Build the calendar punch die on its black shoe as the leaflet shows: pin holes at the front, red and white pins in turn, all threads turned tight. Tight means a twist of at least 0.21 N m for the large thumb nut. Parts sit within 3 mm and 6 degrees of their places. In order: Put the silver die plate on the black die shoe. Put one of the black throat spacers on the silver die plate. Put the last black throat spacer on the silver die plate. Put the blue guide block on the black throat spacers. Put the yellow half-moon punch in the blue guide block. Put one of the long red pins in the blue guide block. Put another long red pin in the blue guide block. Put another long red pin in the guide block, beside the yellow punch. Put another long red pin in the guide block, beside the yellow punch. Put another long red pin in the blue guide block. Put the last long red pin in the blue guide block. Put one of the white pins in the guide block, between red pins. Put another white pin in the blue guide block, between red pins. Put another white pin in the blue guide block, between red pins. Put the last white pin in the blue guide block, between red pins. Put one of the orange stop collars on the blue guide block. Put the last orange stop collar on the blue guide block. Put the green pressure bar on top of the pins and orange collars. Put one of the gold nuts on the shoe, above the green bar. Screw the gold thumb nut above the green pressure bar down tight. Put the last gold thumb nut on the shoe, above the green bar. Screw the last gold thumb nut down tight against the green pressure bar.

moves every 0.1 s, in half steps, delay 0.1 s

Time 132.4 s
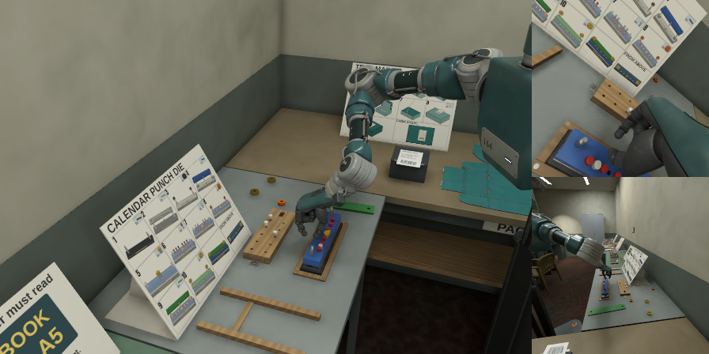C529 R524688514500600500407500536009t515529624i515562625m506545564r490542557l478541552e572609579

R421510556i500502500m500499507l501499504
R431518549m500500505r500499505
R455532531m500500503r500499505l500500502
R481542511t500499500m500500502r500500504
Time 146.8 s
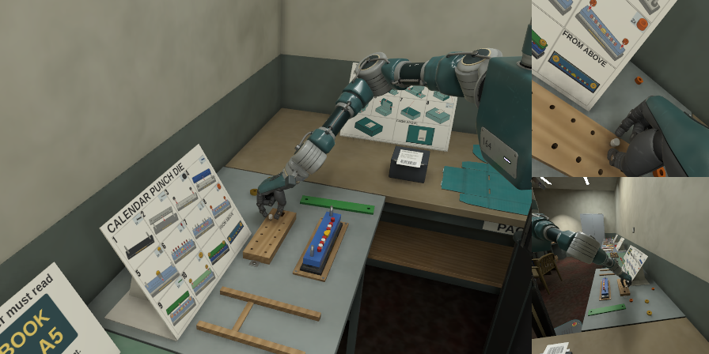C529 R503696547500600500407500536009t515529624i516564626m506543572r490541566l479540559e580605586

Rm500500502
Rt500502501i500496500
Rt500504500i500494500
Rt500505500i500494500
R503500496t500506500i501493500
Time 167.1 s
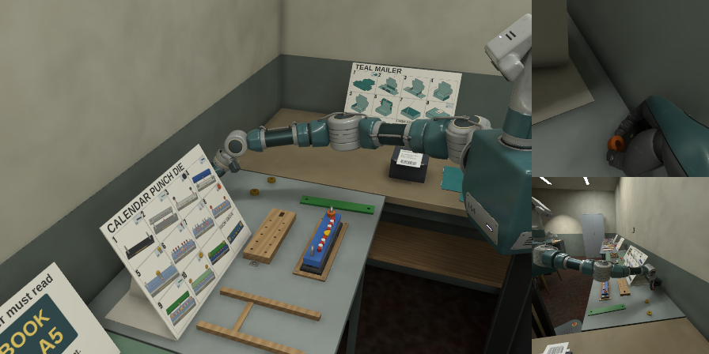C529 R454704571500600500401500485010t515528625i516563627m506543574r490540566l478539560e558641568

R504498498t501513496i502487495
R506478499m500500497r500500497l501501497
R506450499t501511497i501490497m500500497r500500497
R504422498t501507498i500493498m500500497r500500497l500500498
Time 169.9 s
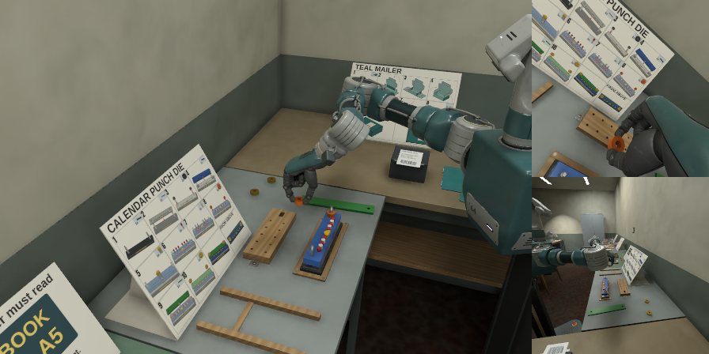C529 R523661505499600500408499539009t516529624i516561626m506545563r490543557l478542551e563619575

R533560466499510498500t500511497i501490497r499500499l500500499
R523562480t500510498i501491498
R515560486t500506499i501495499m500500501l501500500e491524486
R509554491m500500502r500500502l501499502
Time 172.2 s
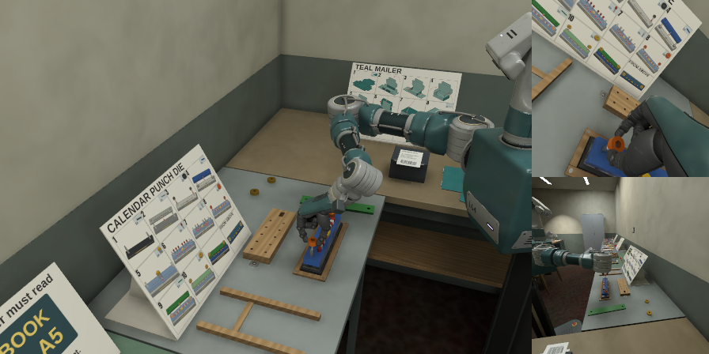C529 R528684497500600500410500544009t515528625i516562626m506544566r490542558l478541553e557629568

R504510498
R504510498
R501510497
R502510499
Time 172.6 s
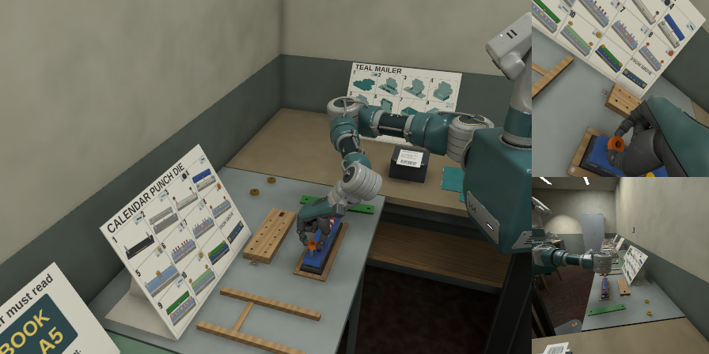C529 R528686497500600500410500544009t515528625i516562626m506544566r490542558l478541553e557630568

R502510499
R504512498
R501512497
R501510497
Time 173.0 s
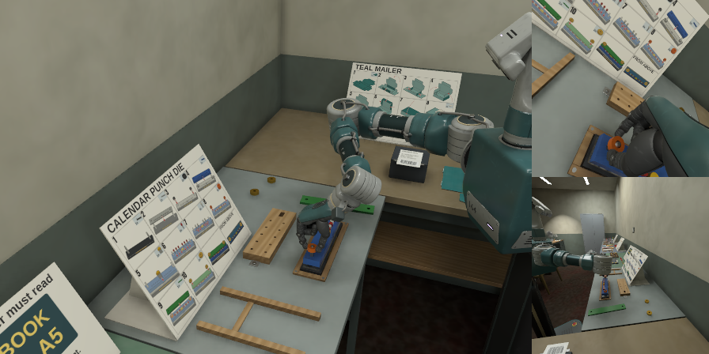C529 R528689497500600500410500544009t515528625i515562626m506544566r490542558l478541553e557632568

R502510499
R504510498t502507498i501494498m500500501r500500501l500500501
R502510499
R501510497e499500498
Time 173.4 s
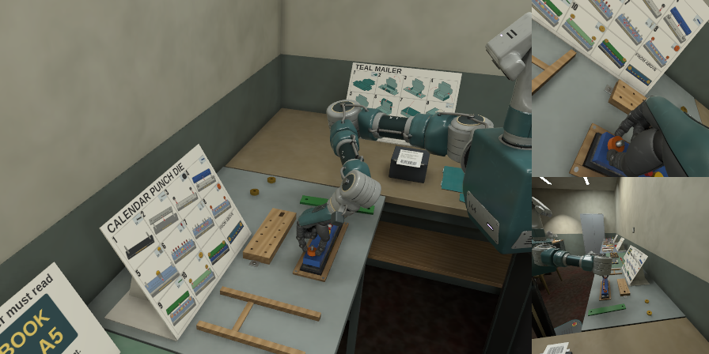C529 R528691497500600500410500544009t516529624i516562626m506544566r490542559l478541553e557633568

R501508497e499500498
Re501500502
hold
hold
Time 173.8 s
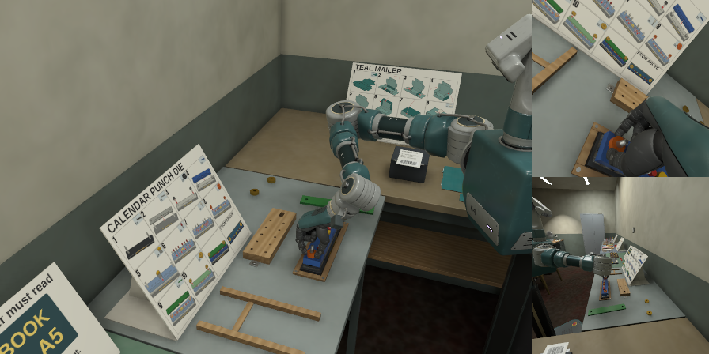C529 R528693497500600500410500544008t516529624i516561625m506544567r490542559l478541554e557633568

R502498499t500505499i500495499
Rt500502500i500498500
R504496498t500499500i501500500
R504492498t500499500i500501500
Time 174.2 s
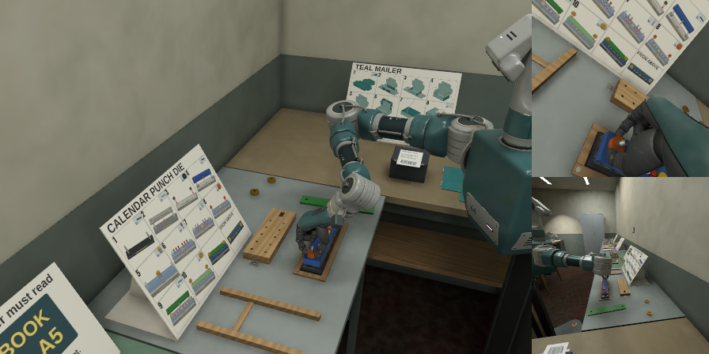C529 R528693497500600500410500544009t516528624i515562626m506544567r490542559l478541554e557633568

R502474499t500498500i500502500
R502452499t500498500i499502500
R502442499t500496500i500504500
R502444499t500491500i500511500m500500502r500500502l500500502e501468502
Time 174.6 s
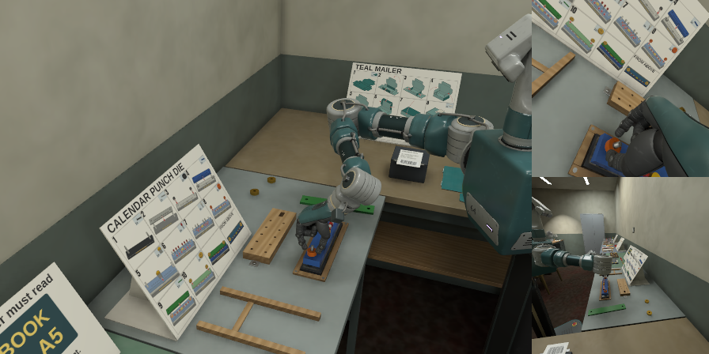C529 R528686497500600500410500544013t516526624i515564626m506544567r490542559l478541554e557629568

R504464498t499493500m500501504
hold
Rm500500505r500500502l500500502
R501500497
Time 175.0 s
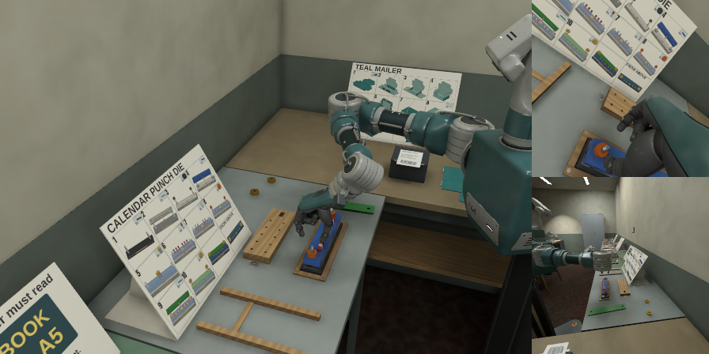C529 R528679497500600500410500544025t516519624i516574626m506545571r490542561l478541556e557626569

R501500497r500500502
Rr500500502l501500501
Rm500500501
hold
Rr500499501l500499501
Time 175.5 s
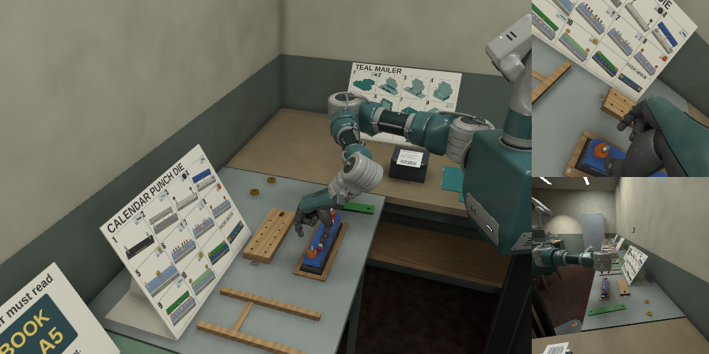C529 R528680497500600500410500544026t515518624i516575626m506544574r490541565l478540559e557626568

hold
Rr500499501
Rr500499501l501500501
R501500497
Rl501499501 B500502498
R498500496500498500500 B499504494
R495500494500496500500 B498506491
R492498493500496500500 B498507489
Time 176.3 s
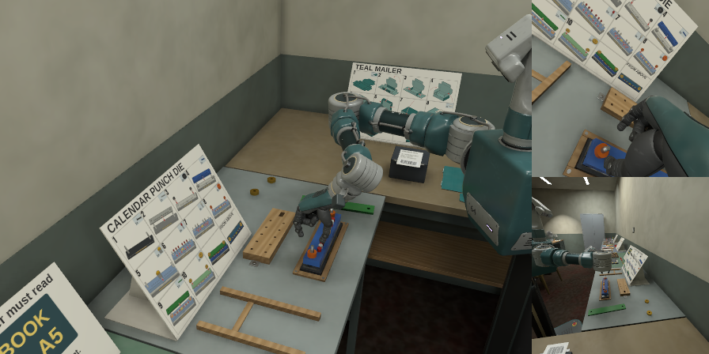C529 R528680497500600500410500544026t515518624i516575626m506544574r490540566l479539560e559627568

R490498494501494502500 B497509487
R488498495501494502500 B497511484
R488500493500494500500 B497512482
R487498491500492500500 B497513480
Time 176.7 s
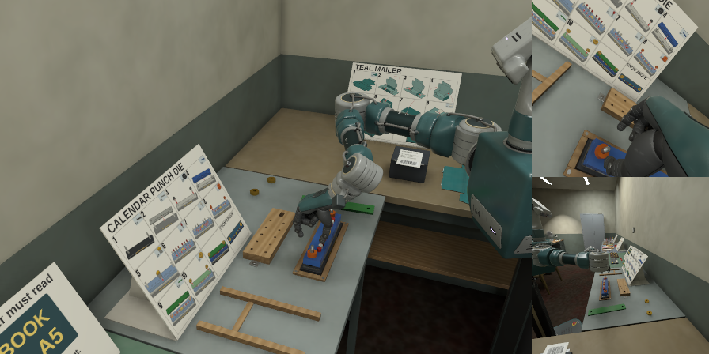C529 R528680497500600500410500544026t515518624i516575626m506544574r490540566l479539560e564626567

R485500492500490500500 B496514479
R485498492500492500500 B496515478
R484498490500492500500 B496515477
R481500489500490500500 B496516477
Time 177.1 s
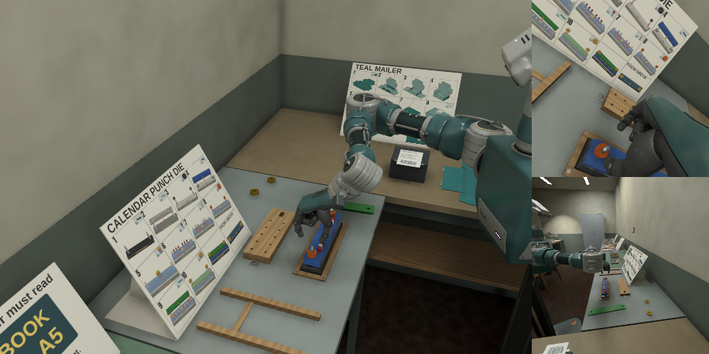C529 R528680497500600500410500545026t515518624i516575626m506544574r490540566l479539560e572626566

R482500491500490500500 B495516476
R484500490501490502500 B495516476
R484498490501492502500 B496515477
R483498493500492500500 B496515478
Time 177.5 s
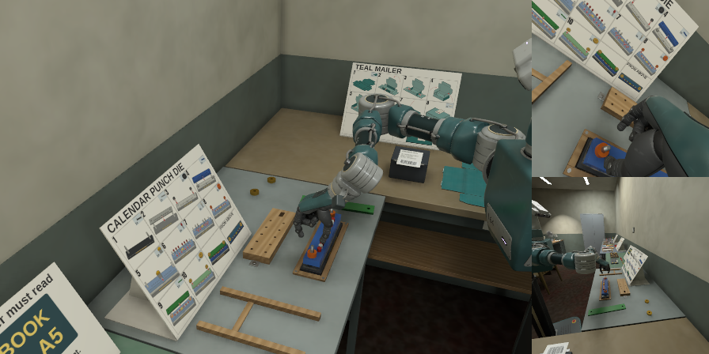C529 R528680497500600500410500544026t515518624i516575626m506544574r490540566l479539560e581626564

R482500491500492500500 B496514480
R487498491500492500500 B497513481
R489498492500492500500 B497512483
R488498495498494501500 B497510484
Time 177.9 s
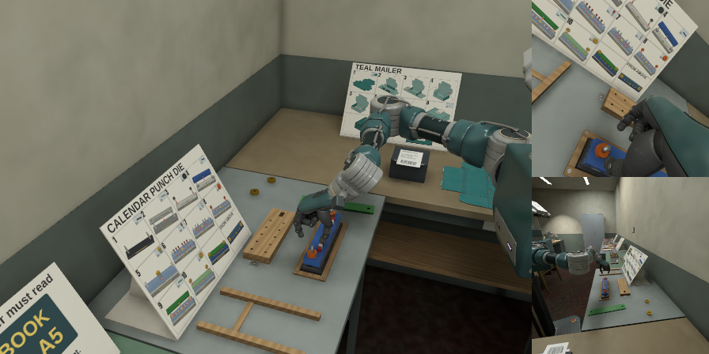C529 R528680497500600500410500544026t515518624i516575626m506544574r490540566l479539560e587626561

R490500494499496503500 B497508487
R493500495501496502500 B498507489
R496500495 B499505492
R498498496500498500500 B500503495
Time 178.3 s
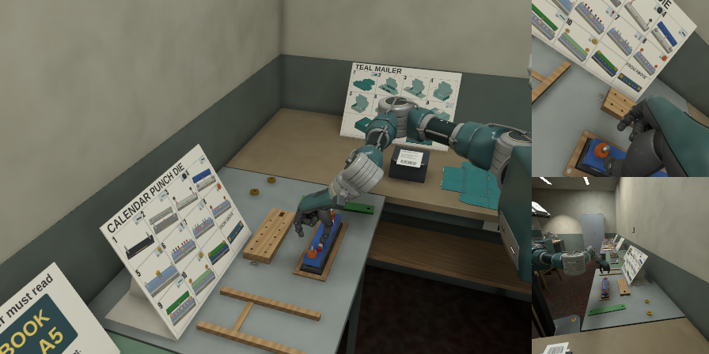C529 R528680498500600500411500545026t515518624i516575626m506544574r490540566l479539560e591627559

hold
hold
hold
hold
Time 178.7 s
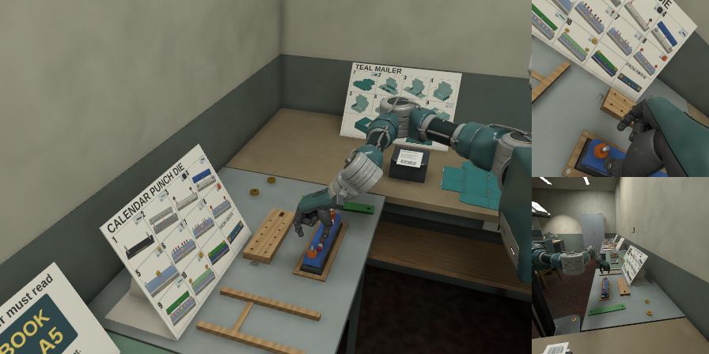C529 R528680498500600500411500545026t515518624i516575626m506544574r490540566l479539560e591626560

Rt499497500i499504500
Rt500489501i499514501
Rt500478501i500522500
Rt500475499i500521499
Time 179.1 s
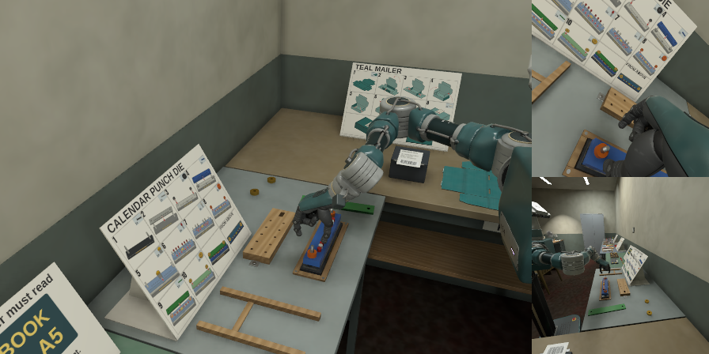C529 R528680498500600500410500545045t515507626i515589627m506544574r490540566l479539560e591626560

Rt500481497i500517497
hold
hold
hold
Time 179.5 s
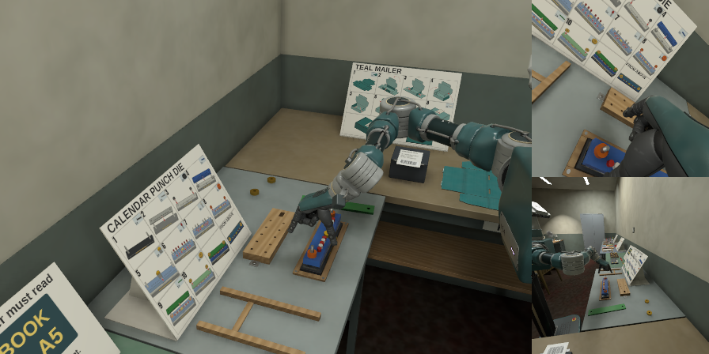C529 R528680498500600500410500545071t515488623i515604624m506544574r490540566l479539560e591626560

hold
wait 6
R509500518500510500500t500509501i500496501
R518500542500524500500t500515501i500490501
R528500566500536500500t500515499i500488500
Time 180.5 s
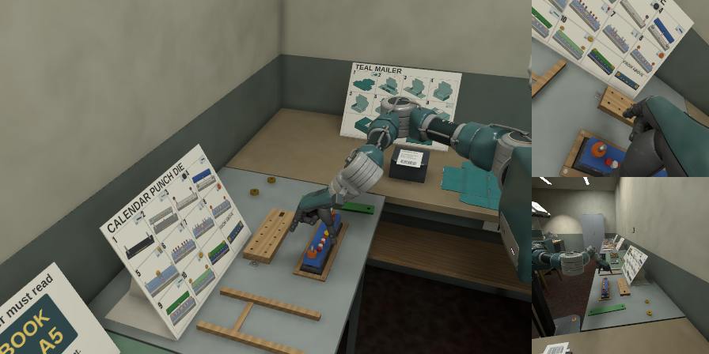C529 R530680502500600500414500552060t515496624i515598626m506544574r490540566l479539560e593627561

R534502584500544500500t500512494i500491499
R537502593500550500500t500511487i500491490e554496534
R538502597500552500500t501510485i501488483
R540500596502552499500t501506497i501496497m500500499l500500499
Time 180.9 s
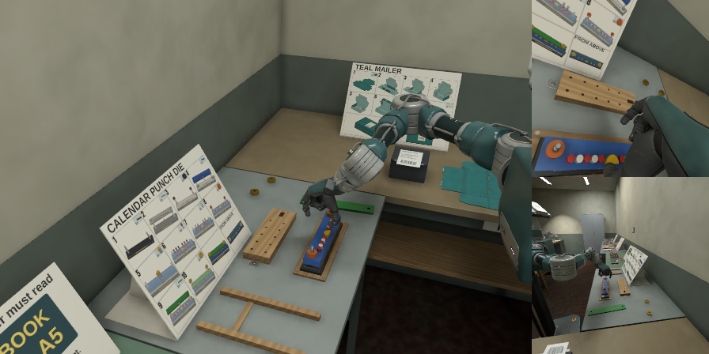C529 R537680522499600499437500578035t516513612i515581616m506544574r490540566l479539560e604627568

R539502594502552499500t500499500i500502499m500499500l500501500
R537502595502552499500t499500496i500498494
R538502597502552499500t499501498i500497497e552496519
R538502597500552500500t499504499i500495499m500500497r500501498l500500498e550494516
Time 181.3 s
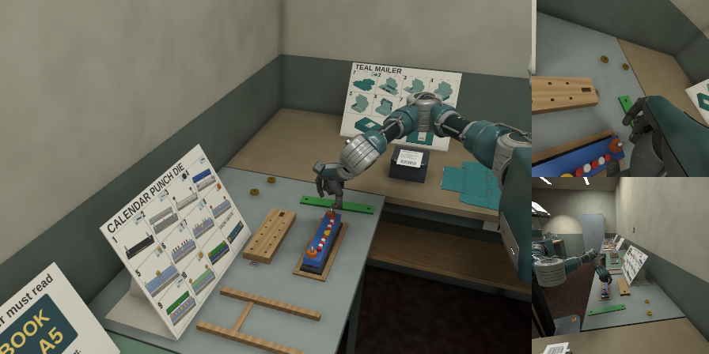C529 R545681543500600500471500596031t515515609i515579611m506543574r490540566l479540560e615627573

R537504595500550500500t500499501i500501500m500501500r500501500l500499500e546496513
R537514591501548497500t500501500i500498497m500501500r500500499l500499500
R534522584502548499500t500503499i500496497m500500498r500500498l500500498
R528538571500546500500t500500497i500500497m500500501r500500501l501500500
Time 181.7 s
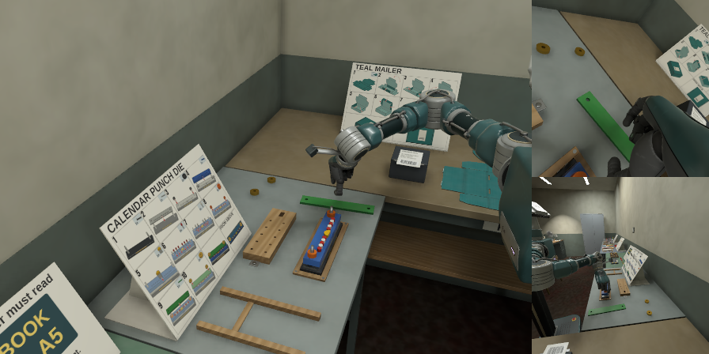C529 R553684563500600500507500600029t515516610i516577610m506544573r490540565l478539559e624627575

R524552558500540500500t500499500i500501500m500500501r500500501
R517562540502526499500t501498498i500503498r500500502
R511566523502514499500i500501499l500500501
R507562510i500501499
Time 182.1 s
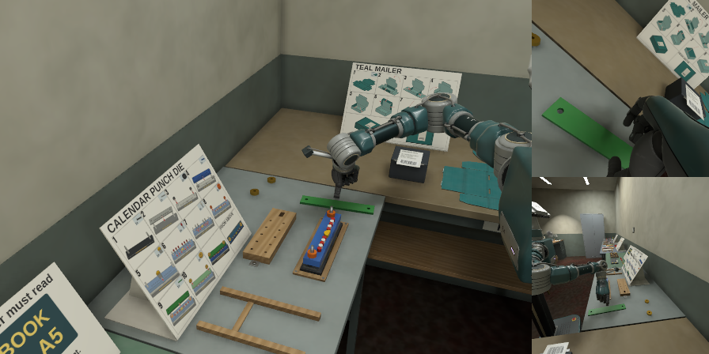C529 R556697572501600500528500596030t516516608i516578608m506544574r490540566l479539559e625631575

R504550505
R503528501
hold
hold
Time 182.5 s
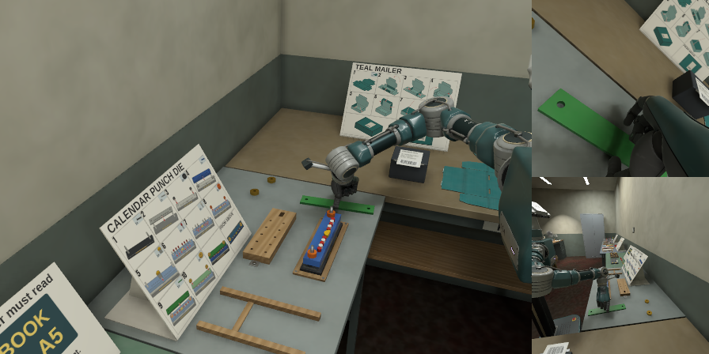C529 R557704573501600500528500596030t516515607i516579608m506544574r490540566l479539560e624633575

hold
R501498497
hold
hold
R501498497
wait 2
R500502500
R499508503
R499514503
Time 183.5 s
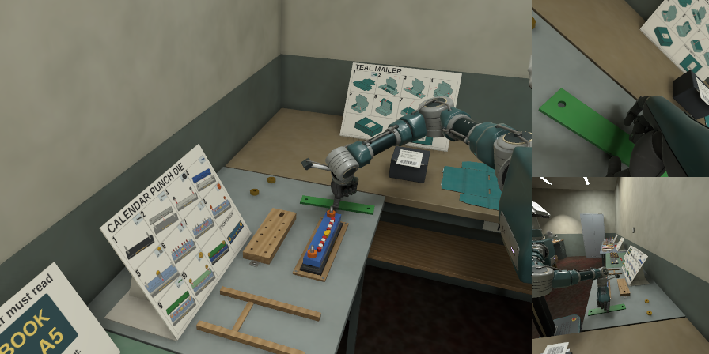C529 R556705574500600500528500596030t516515607i516579608m506544574r490540566l479539560e624633575

R500516500
R502516499
R504512498
R503506496e500498500
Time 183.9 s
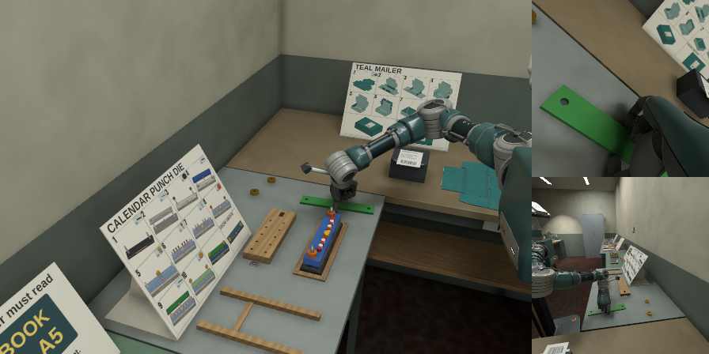C529 R556708574501600500528500596030t516515607i516579608m506544574r490540566l479539560e624634574

Re498492501
hold
Rt499499500
R502500499t500502500i501497500
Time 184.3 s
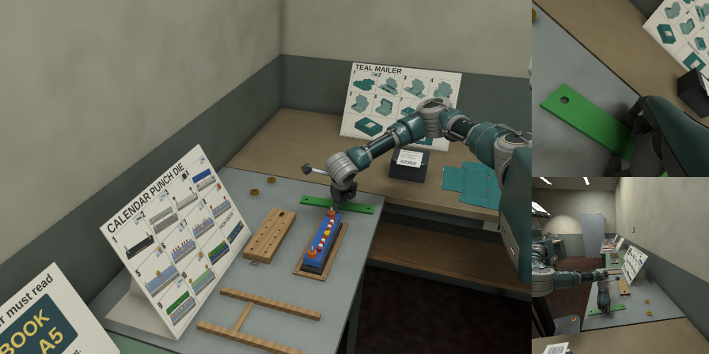C529 R556708574500600500528500596031t516516607i516579608m506544574r490540566l479539560e623633574

Rt500505500i500495500
hold
Rt501504499i501495500
R501500497i501495500
Rt500502499i500497499
Rt500509498i501491497m500500497r500500497l500500498
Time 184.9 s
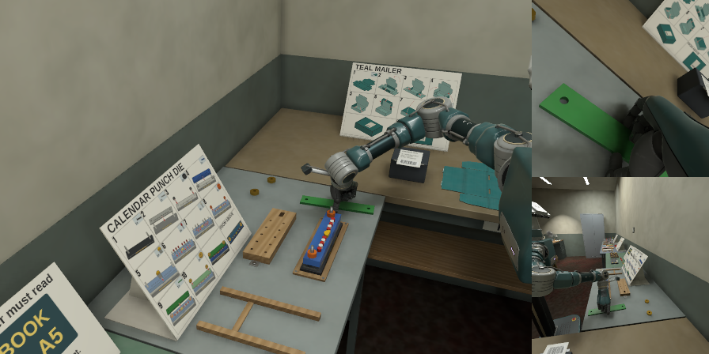C529 R556708574500600500528500596024t517520606i517573608m506544574r490540566l479539560e623633574

Rt501515496i503485494l501500497
Rt502516496i503485494m500500497r500500497
R501496497t502517495i503483494m500500497r500500497l501501497
R501492497t501518494i502483493m500500497r500500497
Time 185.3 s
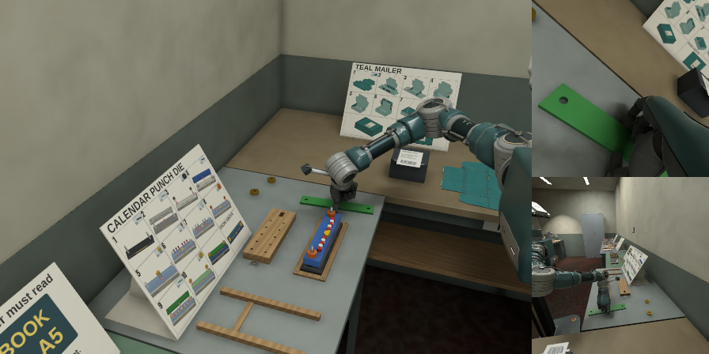C529 R556708574501600500528500596022t517521607i517573607m506544570r490540562l479539556e623633574

R501474497m500500497r500500497l500500498
R499450494m500500497r500500497l500500498
R496428482501498502500
R492418470500494500500m500500497r500501497l500501498
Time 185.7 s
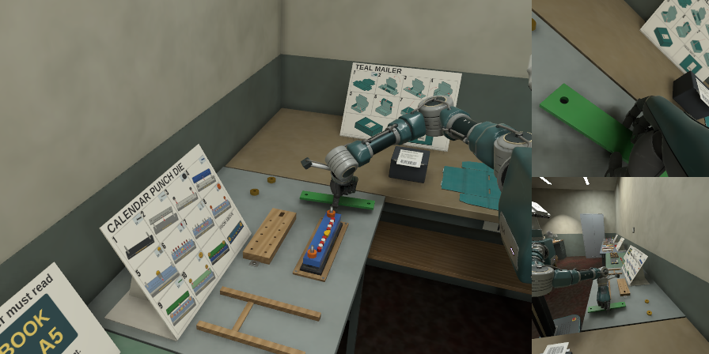C529 R556700572500600500528500596022t517521607i517573608m506544566r490540559l479540554e624631575

R490430465500482500500
R490454465500470500500
R491470462500466500500m500501498r500501499l500501499
R490476461500464500500
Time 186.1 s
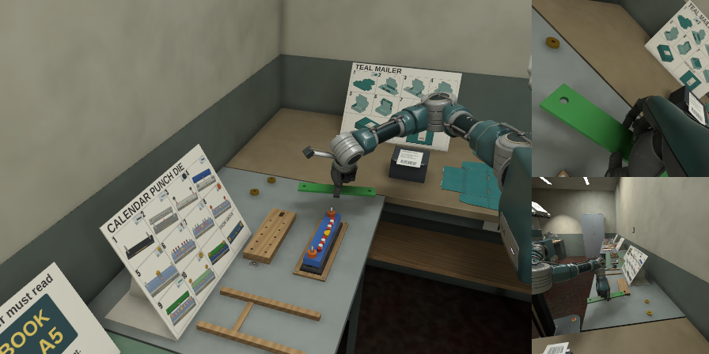C529 R553689565500600500510500600022t517521607i517573608m507544564r490541557l478541552e625629575

R488480457500462500500
R487486455500464500500r499501499l500501499
R486490453500464500500
R486492453500464500500e498492501
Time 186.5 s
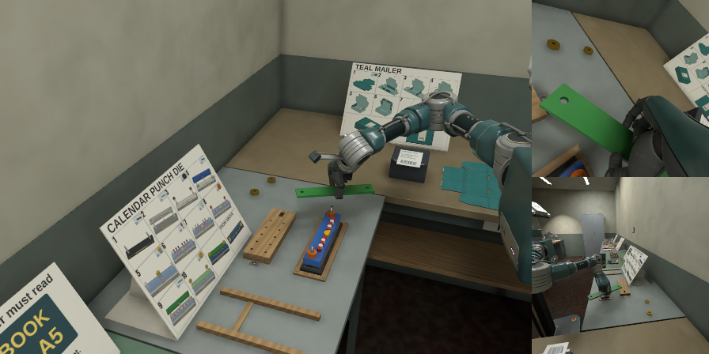C529 R550686556500600500483500599023t517521607i517573608m506545563r490542556l478542551e624628575

R486494453500464500500
R486496453500464500500
R486498453498462501500
R486496453499462503500
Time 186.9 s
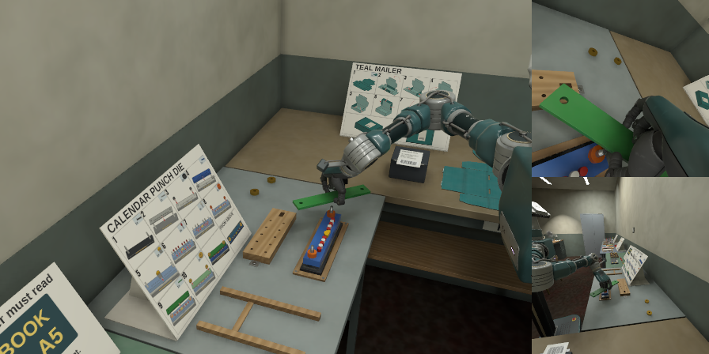C529 R547686547500600500457500590023t517521607i517573608m507545563r490542556l478542551e623628575

R487496455500464500500
R486496453500464500500
R486496453500464500500
R486498453498464501500
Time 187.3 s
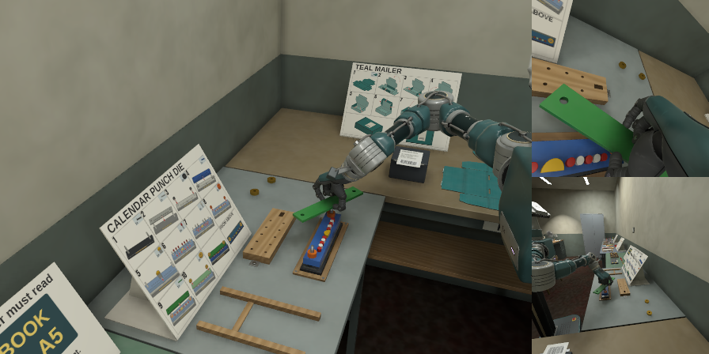C529 R544685537501600500434500575023t517521607i517573608m506545563r490542556l478542551e621628574

R486498453498464501500
R486498453501464502500e493494499
R486496453501462502500
R487496455500464500500
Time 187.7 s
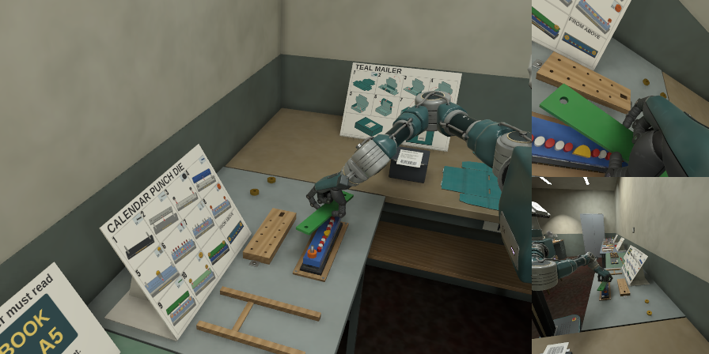C529 R540685528500600500416500555023t517521607i517573608m506545563r490542556l478542551e619627574

R488500457500466500500
R488502461498472501500
R494502474498482501500
hold
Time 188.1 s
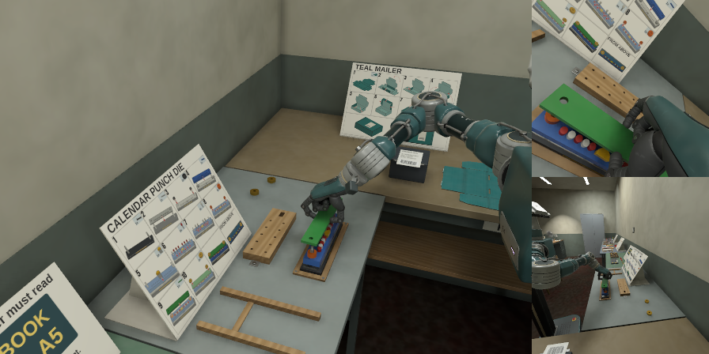C529 R538686521500600499407500537023t517521607i517573608m506545563r490542556l478542551e617628573

hold
hold
hold
hold
R502502499
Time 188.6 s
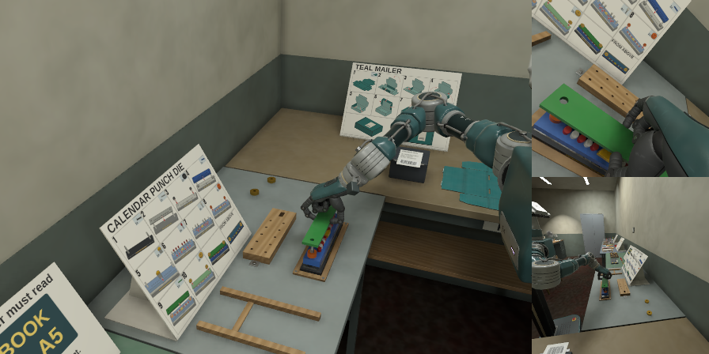C529 R538686521500600499407500536023t517521607i517573608m506545563r490542556l478542551e617628573

R503508501500498500500
R503512501498498501500
R502512499498498501500
R501510497
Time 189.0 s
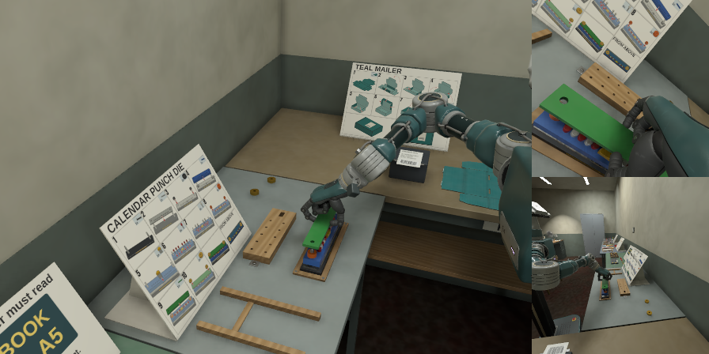C529 R538689521500600498406501535023t517521607i517573608m506545563r490542556l478542551e618629573

R501508497
R501504497
hold
hold
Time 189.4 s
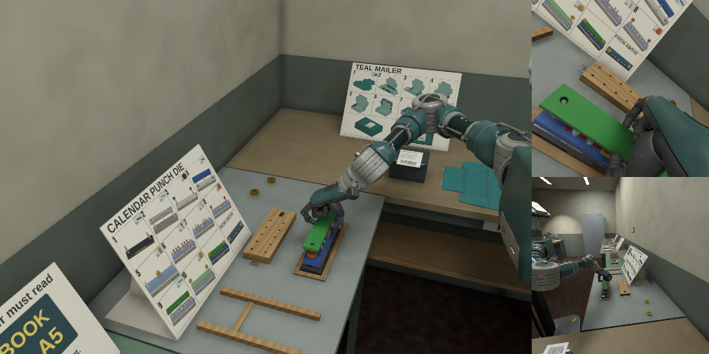C529 R538690521500600498406501535023t517521607i517573608m506545563r490542556l478542551e618629573

hold
R502500499
R502502499
R502506499
R501508497
R501510497
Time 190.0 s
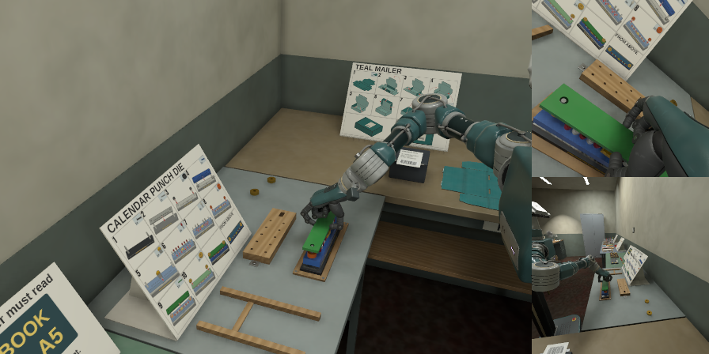C529 R538692521500600498406501535023t517521607i517573608m506545563r490542556l478542551e618630573

R501510497
R503510496
R503506496
hold
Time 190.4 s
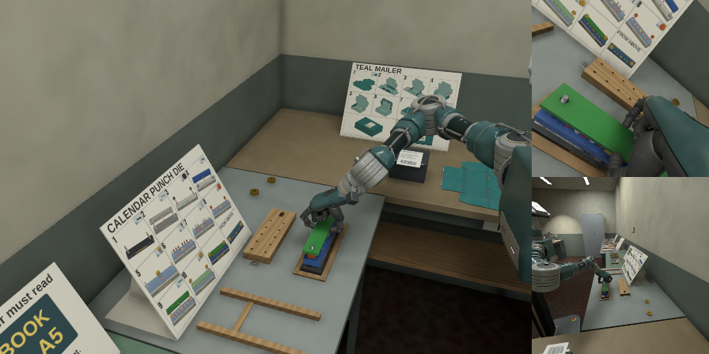C529 R538694521500600498406501535023t517521607i517573608m506545563r490542556l478542551e618631573

hold
Ri503484494r500501500
Rt500509498i501492498
Rt500499500i500499500r500499500
R502496499i500501500r500499500
